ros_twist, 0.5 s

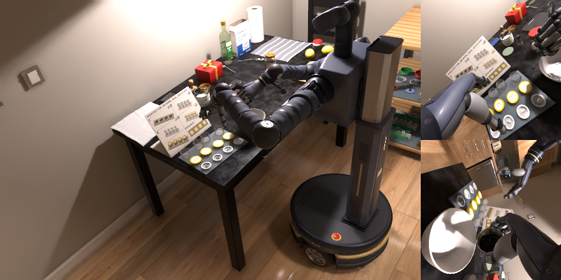R 466 161 874, 55 20 -82, 4 97 26, 52, tips 15 13 125, 21 80 125, 4 80 125, -13 75 121, -28 75 109. L 431 401 941, 0 0 -100, -99 17 0, 96, tips 15 12 123, 21 -106 124, 4 -106 125, -13 -107 122, -28 -104 102. Base. Camera -549 1314 1875, 60 -52 -61, -73 -66 -15

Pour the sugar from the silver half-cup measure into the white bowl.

right_twist: {linear: {x: -0.021, y: -0.001, z: -0.012}, angular: {x: 0.00, y: -0.70, z: 0.00}}
right_gripper: {position: 0.037}
right_thumb: {thumb_x: 0.000, thumb_y: 0.000, thumb_z: 0.000}
right_index: {index_x: 0.000, index_y: 0.000, index_z: 0.000}
right_middle: {middle_x: 0.000, middle_y: 0.000, middle_z: 0.000}
right_ring: {ring_x: 0.000, ring_y: 0.000, ring_z: 0.000}
right_little: {little_x: 0.000, little_y: 0.000, little_z: 0.000}
left_twist: {linear: {x: 0.000, y: 0.000, z: 0.000}, angular: {x: 0.00, y: 0.00, z: 0.00}}
left_gripper: {position: 0.096}
left_thumb: {thumb_x: 0.000, thumb_y: 0.000, thumb_z: 0.000}
left_index: {index_x: 0.000, index_y: 0.000, index_z: 0.000}
left_middle: {middle_x: 0.000, middle_y: 0.000, middle_z: 0.000}
left_ring: {ring_x: 0.000, ring_y: 0.000, ring_z: 0.000}
left_little: {little_x: 0.000, little_y: 0.000, little_z: 0.000}
cmd_vel: {linear: {x: 0.000, y: 0.000}, angular: {z: 0.000}}
